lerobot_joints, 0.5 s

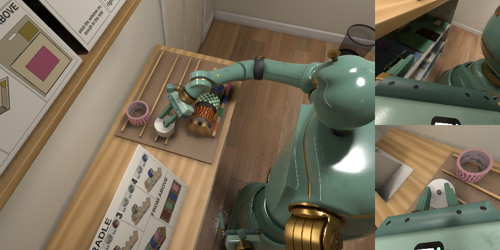R joints 60 31 -53 102 -146 71 -11, 590 -53 951, 50 56 -66, 74 -68 -2, 34. L joints -35 65 -23 131 112 -12 88, 218 160 796, 34 -81 -47, -93 -37 -4, 110. Torso joints 295. Camera 306 414 1823, 19 -47 -86, -94 -35 -1
{"right_j1.pos": 60.4, "right_j2.pos": 31.0, "right_j3.pos": -53.2, "right_j4.pos": 101.8, "right_j5.pos": -145.8, "right_j6.pos": 70.8, "right_j7.pos": -10.8, "right_grip.pos": 31, "left_j1.pos": -34.8, "left_j2.pos": 65.4, "left_j3.pos": -23.0, "left_j4.pos": 131.5, "left_j5.pos": 111.7, "left_j6.pos": -12.0, "left_j7.pos": 88.1, "left_grip.pos": 100, "t1.pos": 294.7}

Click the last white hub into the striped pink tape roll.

{"right_j1.pos": 59.0, "right_j2.pos": 30.8, "right_j3.pos": -53.4, "right_j4.pos": 101.1, "right_j5.pos": -146.4, "right_j6.pos": 69.1, "right_j7.pos": -10.8, "right_grip.pos": 31, "left_j1.pos": -34.7, "left_j2.pos": 65.4, "left_j3.pos": -23.1, "left_j4.pos": 131.5, "left_j5.pos": 111.7, "left_j6.pos": -12.0, "left_j7.pos": 88.2, "left_grip.pos": 100, "t1.pos": 294.6}
